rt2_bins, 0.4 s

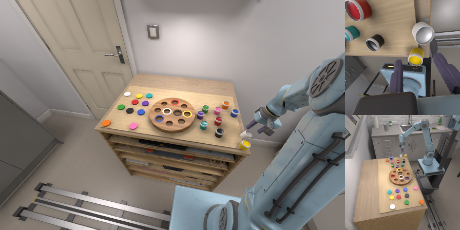R 440 -96 116, 0 31 -95, 0 -95 -31, 51. Base. Camera 19 199 582, 67 12 -73, 18 -98 0

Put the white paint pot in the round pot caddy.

0 139 114 107 136 129 127 74 128 128 128
